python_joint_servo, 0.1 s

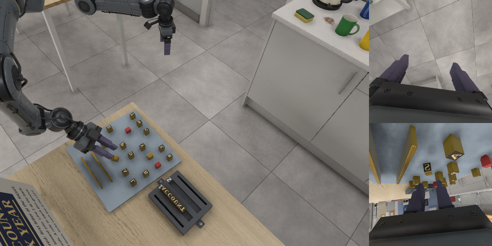R joints -54 94 -40 119 63 -37 84, 243 -536 67, 69 -33 -65, 43 90 -1, 28. L joints 27 -12 -22 72 1 -101 23, 545 18 75, 0 0 -100, 0 100 0, 94. Torso joints 529. Base. Camera 329 -1063 932, 19 56 -80, 97 -23 7
right.servo_j([-0.948, 1.643, -0.691, 2.079, 1.093, -0.638, 1.460])
right.gripper.move(0.028)
left.servo_j([0.477, -0.203, -0.381, 1.255, 0.023, -1.770, 0.407])
left.gripper.move(0.094)
torso.move(0.529)
base.move(0.000, 0.000, 0.000)

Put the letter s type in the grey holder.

right.servo_j([-0.923, 1.566, -0.666, 2.036, 1.035, -0.615, 1.438])
left.servo_j([0.478, -0.203, -0.381, 1.260, 0.023, -1.777, 0.407])
torso.move(0.527)
